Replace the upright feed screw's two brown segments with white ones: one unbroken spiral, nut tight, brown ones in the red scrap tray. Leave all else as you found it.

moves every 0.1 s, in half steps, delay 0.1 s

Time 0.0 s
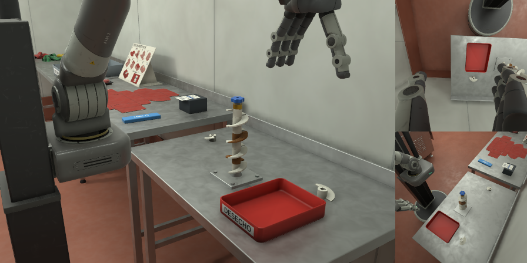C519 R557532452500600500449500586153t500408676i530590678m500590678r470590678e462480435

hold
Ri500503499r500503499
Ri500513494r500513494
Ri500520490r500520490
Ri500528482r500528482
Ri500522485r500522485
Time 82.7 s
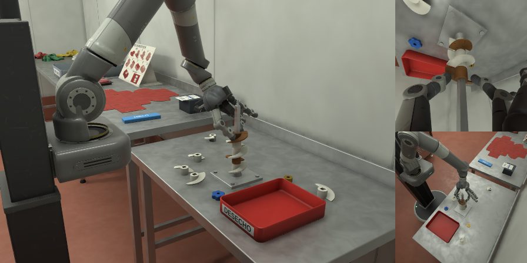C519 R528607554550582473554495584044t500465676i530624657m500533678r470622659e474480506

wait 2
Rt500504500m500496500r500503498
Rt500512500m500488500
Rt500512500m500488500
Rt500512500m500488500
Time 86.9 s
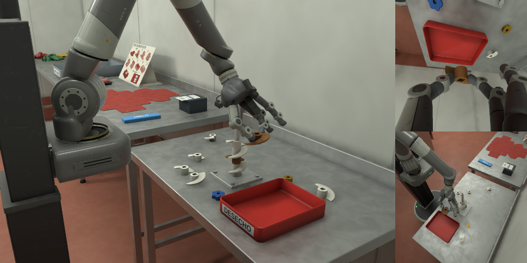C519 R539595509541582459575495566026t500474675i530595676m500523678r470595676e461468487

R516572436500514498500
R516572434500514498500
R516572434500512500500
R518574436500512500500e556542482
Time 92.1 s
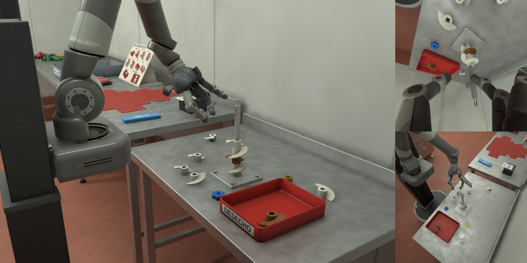C519 R505591553555582482540493592044t500465676i530623659m500532678r470623659e448464496

R577564510502482500500
R569564499502488500500
R556562492502492498500
R545558490
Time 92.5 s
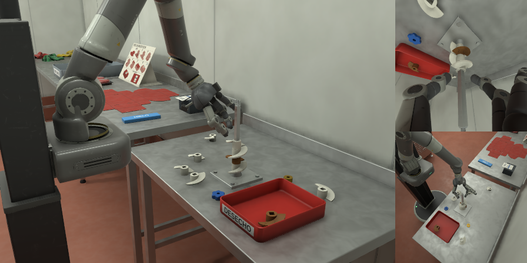C519 R521605555556582488530493595044t500465676i530623659m500532678r470623659e465472501

R532548490e542530506
R522532492e530522502
R514518492
hold
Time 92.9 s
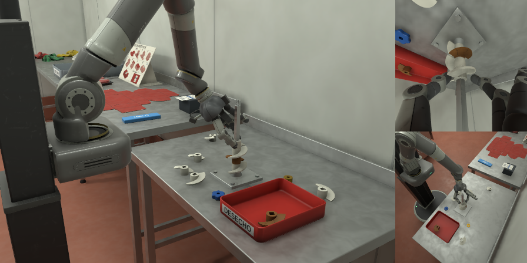C519 R527614554557582489529492595044t500465676i530623659m500532678r470623659e474479503

hold
hold
Rt500508500i500502498m500491500r500502498
Rt500512500m500487500
Rt500512500m500487500
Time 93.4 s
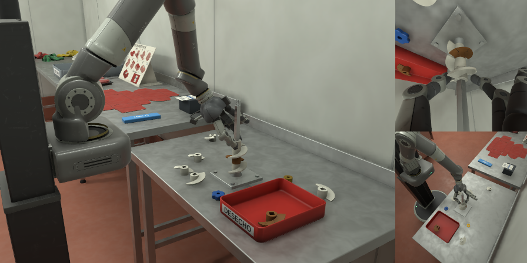C519 R528615553557582490529492596042t500466676i530623659m500531678r470623659e475479503

Rt500511500m500494500
Rt500503499i500502498m500494498
Rt500508497i500499501m500484494r500499500
Rt500513494i500495504m500475489r500495504
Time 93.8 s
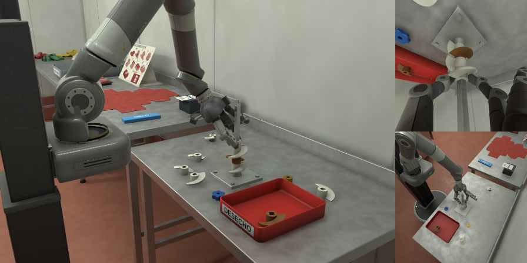C519 R528615553557582490529492595028t500474677i530622660m500524679r470622660e475479503

Rt500515494i500492506m500475489r500492506
R500494500t500517494i500491507m500474490r500494505
R500484500i500492506r500496503
R500468500i500492505r500498501
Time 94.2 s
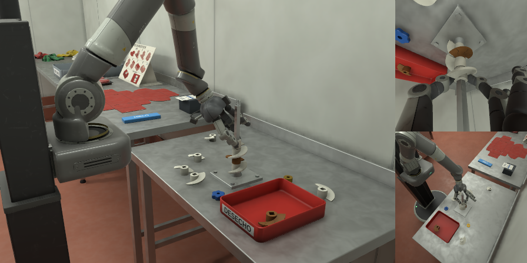C519 R528614553557582490529492595026t500474676i530614666m500522678r470610669e474479502

R500448500i500494504m500475490
R500430500i500495503r500498501
R500420500i500494504r500495503
R500418500
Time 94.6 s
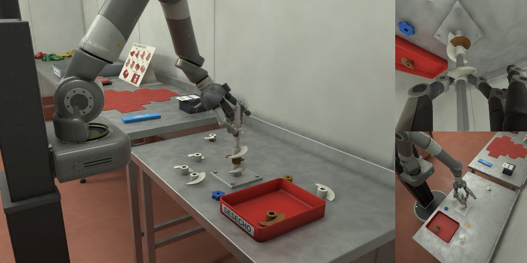C519 R528601553557582490528492596026t500474676i530606671m500523678r470608670e467473498

R500418502i500496502r500495503
R500418500i500499500r500496502
R500418500
R500420500i500498501r500497501
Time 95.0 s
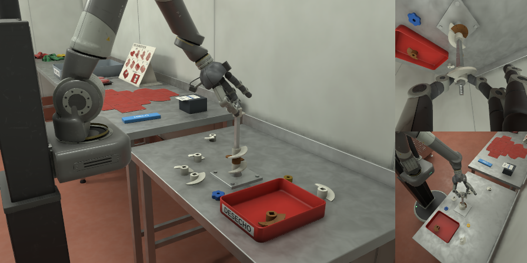C519 R528583553557582490528492596026t500474676i530601674m500522678r470602673e453466493

R500428500i500497501r500497501
R500442500
R500462500i500497501r500496502
R502480500i500496502r500496502
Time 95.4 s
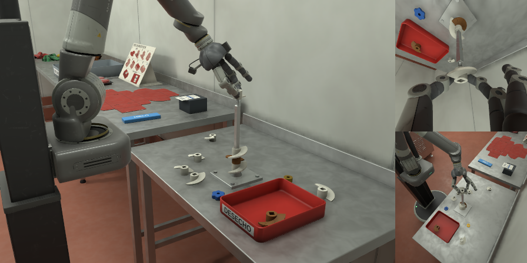C519 R528568553557582490528492596026t500474676i530598675m500522678r470599675e442462489

R502494500
hold
hold
R502500509e518504499
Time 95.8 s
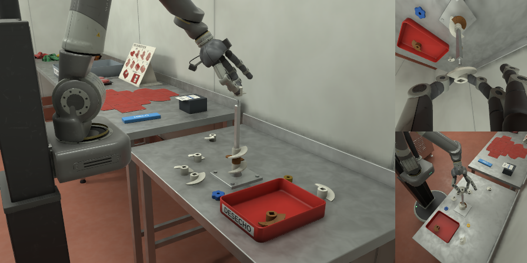C519 R528567553557582490529492596026t500474676i530595676m500522678r470595676e441461489

R506502523
R514508543
R519516564
R522532577
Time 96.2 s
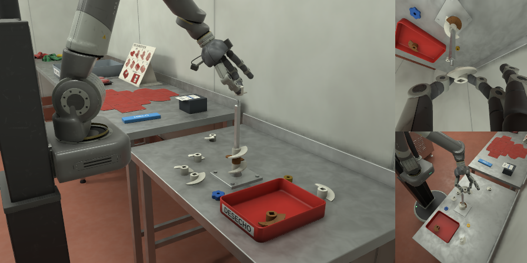C519 R530568561557582490529492595026t500474676i530595677m500522678r470595676e448463490

R524550580
R519568571
R516582558500498500500
R512592543
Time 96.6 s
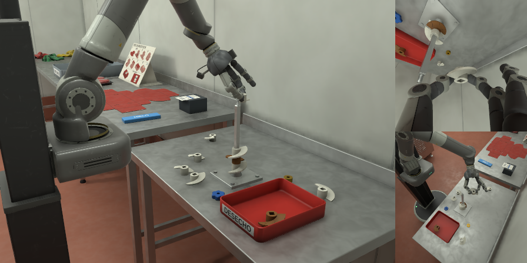C519 R534581577556582489529493595026t500474676i530595677m500522678r470595676e465473502

R510596534e552554546
R509596530e549558546
R507598530500498500500e542560546
R509598530e538562548
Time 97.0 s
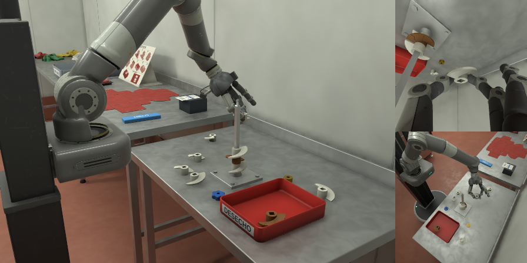C519 R537602585556582488529494596026t500474676i530595677m500522678r470595676e477486514

R509598530e534564547
R507596526e530566546
R506594523e525566541
R505588519e522562537
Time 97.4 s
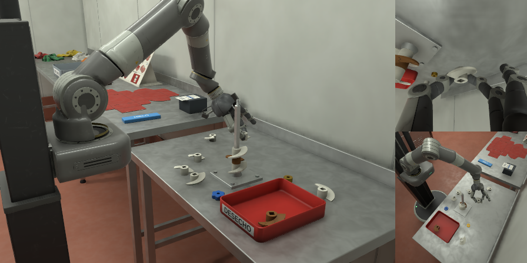C519 R539624592556582488529494596026t500474676i530595677m500522678r470595676e485501525

R504582511e519556530
R501566504e514546521
R502552500
R500532500
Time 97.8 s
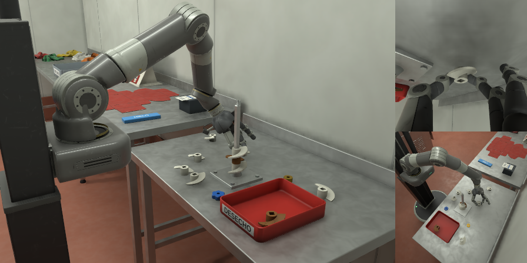C519 R539641594556582488528494596026t500474676i530595677m500522678r470595676e489514532

R498518500
R500506500
hold
hold
R500500500
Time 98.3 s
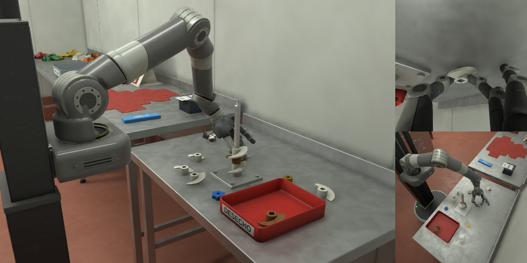C519 R539645594556582489528494596026t500474676i530595677m500522678r470595676e490517534

Rt500513496m500481494
Rt500504499m500493499
Rt500499500m500501500
Rt500498500m500502500
Rt500497500m500503500
Rt500496500m500503500
Rt500492499i500515492m500508499r500514492
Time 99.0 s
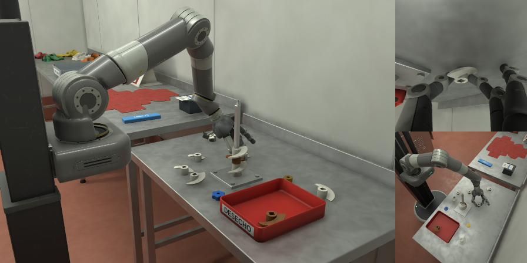C519 R539645594556582489528494596032t500471676i530595677m500526679r470595676e490517534

Rt500495499i500522487m500507499r500522487
Ri500522486r500523485
Rt500499500i500514490m500502500r500516489
Ri500510492r500510492
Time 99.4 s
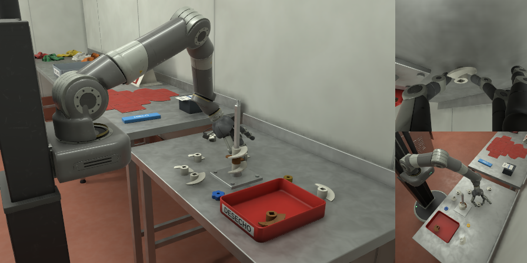C519 R539645594556582489528494596044t500466675i530616664m500533678r470616664e490517534

R496490501i500507494
R491476502
R483456503r500503497
R474440499
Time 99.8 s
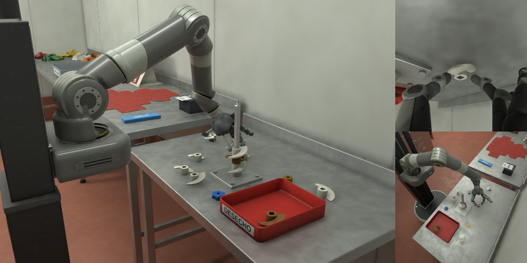C519 R538641594556582489528493596045t500465676i530624658m500533678r470622660e489515533

R468430486498506500500
R467428468498510500500e479442470
R467436445500514502500
R469444425500518502500
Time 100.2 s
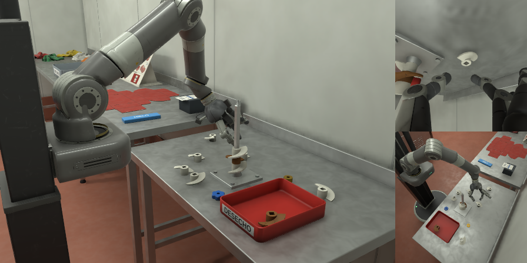C519 R531626590556582487532493594045t500465676i530624657m500533678r470622659e484503529

R469448417498520500500
R469452415498520500500
R473458416498520502500
R480468419498520502500
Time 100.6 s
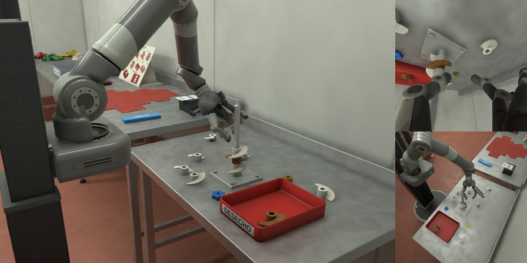C519 R524614571554582479545493589045t500465676i530624657m500533678r470622659e478489518

R495494430498516502500e496482469
R509520443498510502500e513502482
R522540459498506502500e525518496
R527544473e528526503
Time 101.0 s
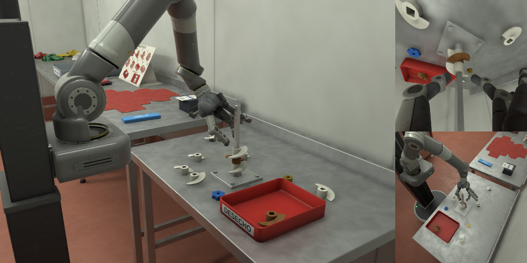C519 R524615557551582473553494584045t500465676i530624657m500533678r470622659e477484511

R521536484
R514522490
R505512495
R502504500
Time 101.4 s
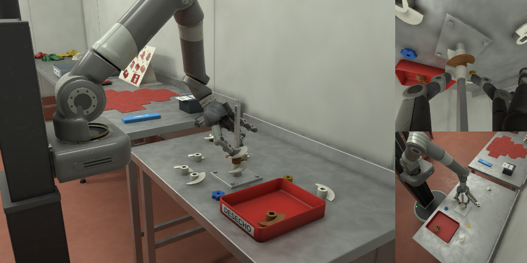C519 R528622554550582472554495584045t500465676i530624657m500533678r470622659e481488511

hold
R500498500
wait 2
Rt500508500m500492500r500503498
Rt500512500m500488500
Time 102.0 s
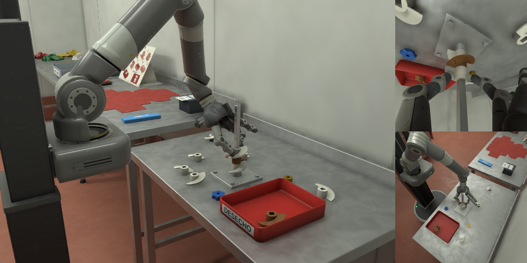C519 R528622554550582473554495584045t500465676i530624657m500533678r470622659e482488511

Rt500512500m500488500
Rt500511500m500489500
Rt500502499i500499501m500495498r500499501
Rt500507497i500493506m500486494r500494505
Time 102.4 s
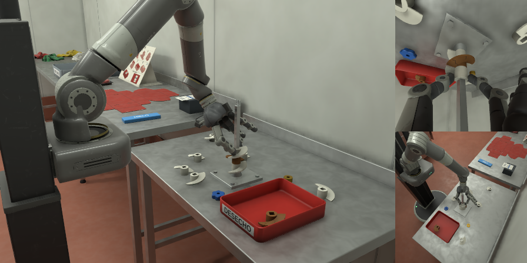C519 R528622554550582473554495584028t500474677i530624657m500525679r470624657e482488511

Rt500513494m500477490r500493506
Ri500492506r500492506
R500494500t500516494i500492506m500477491r500492506
R500486500i500492506r500492506
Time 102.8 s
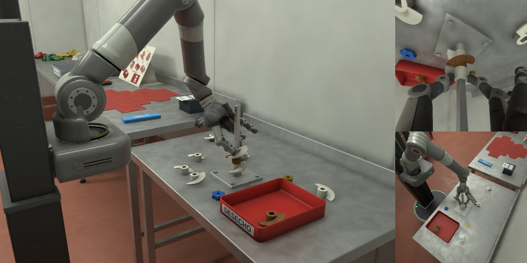C519 R528622554550582473554495584026t500474676i530618663m500523678r470618662e482488511

R500470500i500492505r500492505
R500450500i500492505m500476491r500492505
R500434500i500492505r500492505
R500424500i500492505r500492505
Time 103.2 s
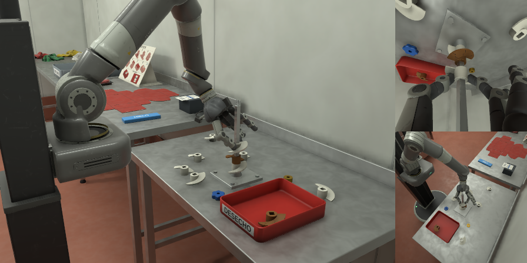C519 R528615554550582473554495584026t500474675i530608670m500523678r470608669e478484509

R500420500i500492505r500492505e463462471
R500418500i500494503r500492504e463466471
R500418500
R500420500
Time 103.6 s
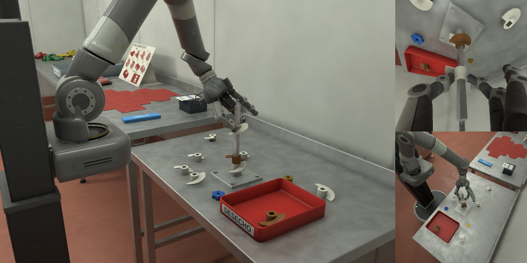C519 R528598554550582473554495584026t500474675i530599675m500523678r470599675e469475502

R500420500i500498500r500497501
R500420500
R500424502i500498501
R500430500
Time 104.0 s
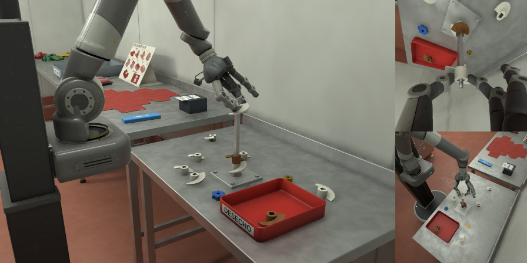C519 R528579554550582473554495584026t500474675i530596676m500523678r470595676e459469497

R502444500
R502464500
R502482500
R500494500
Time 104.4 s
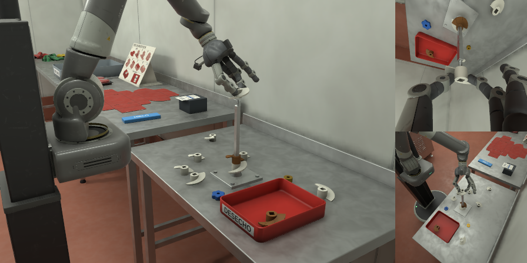C519 R528567554550582473554495584026t500474675i530595676m500523678r470594676e452465495

hold
hold
hold
R495498507
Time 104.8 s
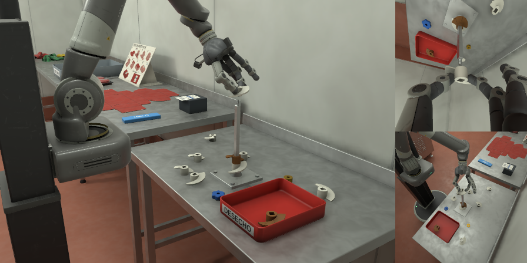C519 R528566554550582473554495584026t500474675i530595676m500523678r470594676e452465495

R486496520
R473500538
R462508552e522514524
R456530561
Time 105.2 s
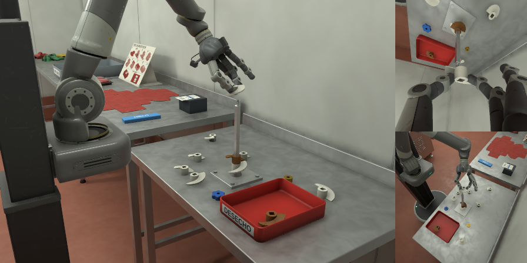C519 R523566560550582473554495584026t500474675i530595676m500523678r470594676e452466497

R458554561
R467574549
R475588534
R481596525500498500500
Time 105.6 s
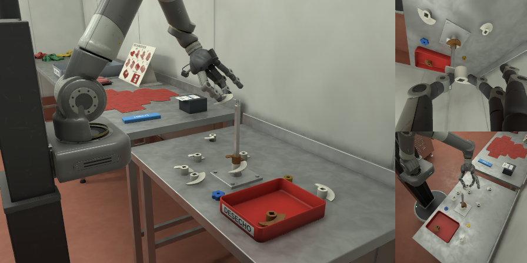C519 R515580572550582472554495584026t500474675i530595676m500523678r470594676e461472506

R484598521e544546547
R484598521e544550547
R484598519e540554550
R484598519e533556551
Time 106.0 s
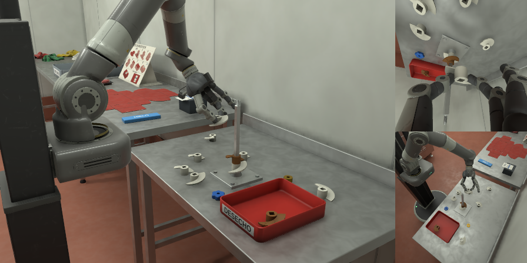C519 R511602577551582472554496584026t500474675i530595676m500523678r470594676e470482518

R484598521e529558552
R484596519e525560549
R487592516e522562547
R490586512e519560540
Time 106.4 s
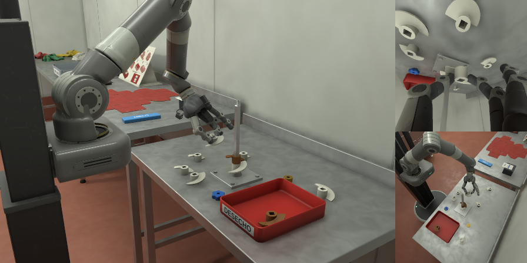C519 R508624581551582472554496584026t500474675i530595676m500523678r470594676e477496530

R494578509e518556534
R498566502e514546525
R498550502e511534516
R498532502
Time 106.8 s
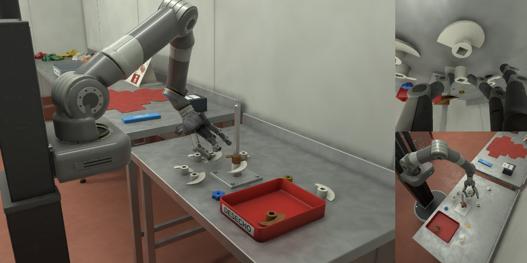C519 R507641583551582472554496584026t500474675i530595676m500523678r470594676e481508538

R500518498
R500508498
hold
hold
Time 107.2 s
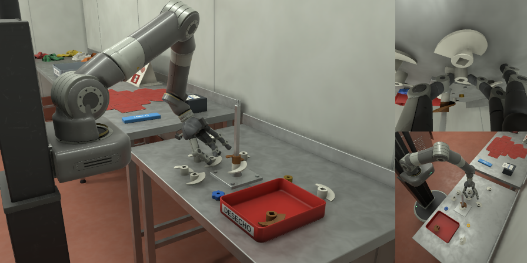C519 R507644583551582473554495584026t500474675i530595676m500523678r470594676e482512539

Rt500512497m500482494
Rt500504499m500494498
Rt500499500m500501500
Rt500498500m500502500
Rt500497500m500503500
Rt500496500m500503500
Rt500493500i500514492m500507500r500515492
Ri500520488m500505500r500520489
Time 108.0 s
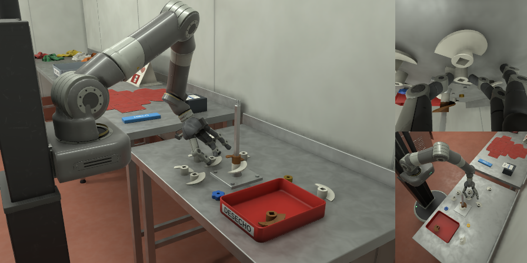C519 R507644583551582473553495584034t500471676i530595676m500528678r470594676e482512539

Ri500521487r500522487
Ri500515489r500517488
R500498500i500511492r500511491
R498488502i500508494r500507494
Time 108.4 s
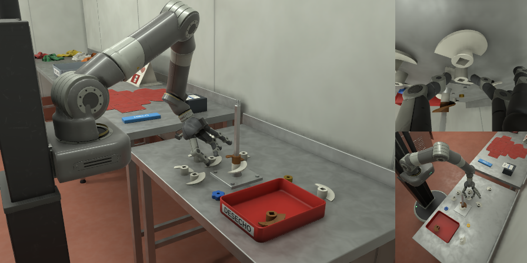C519 R507644583551582473553495584044t500465676i530618662m500532678r470619662e482512539

R491476504i500505496
R484454507r500503498
R485436505500498500500
R494430489500494500500i500503497
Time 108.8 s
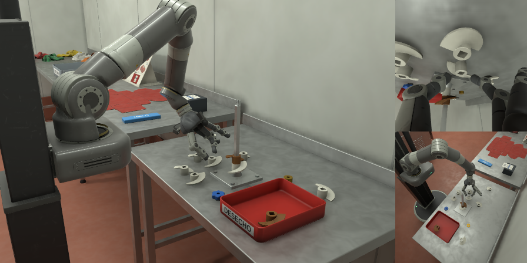C519 R504637584551582473553495585044t500465676i530622659m500532678r470625657e480508538

R509434465500490500500e491438448
R527444440500484498500e497436428
R541456420502480498500e497434416
R549464413502478500500e494438411
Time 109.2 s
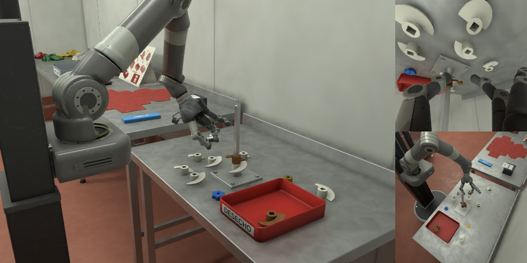C519 R508623575554582479544494590044t500465676i530622659m500532678r470625657e477494527

R550472416502480500500e491448417
R552496428500484500500e501472437
R553522445500488500500
R549542464
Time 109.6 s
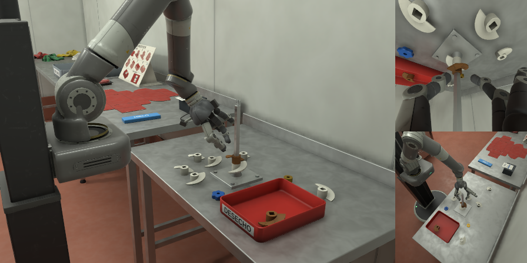C519 R519620558556582488530493595044t500465676i530622659m500532678r470625657e476483509

R538546481
R526536491500500498500
R517524495
R507512497
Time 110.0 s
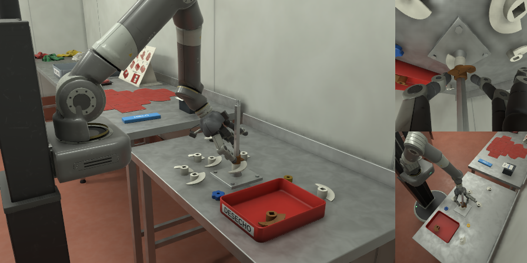C519 R527629553557582489529492595044t500465676i530622659m500532678r470625657e483488508

hold
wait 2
Rt500504500i500502498m500495500
Rt500512500m500488500
Rm500488500
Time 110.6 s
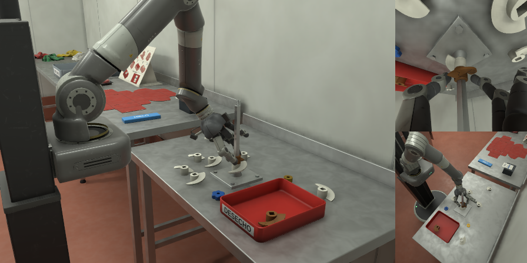C519 R528630553557582489529492595043t500466676i530622659m500531678r470625657e484489509

Rt500512500i500503497m500488500
Rt500502499i500503497m500495498
Rt500507497i500500499m500486494r500496503
Rt500512495i500496503m500477490r500492506
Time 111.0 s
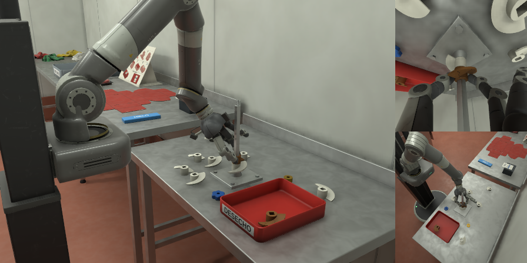C519 R528629553557581489529492595028t500474677i530621660m500524680r470625657e483489509

Rt500515494i500493505m500477490r500493506
R500498500t500516494i500494505m500476491r500492506
R500488500i500496503r500492506
R500474500i500499501r500492506
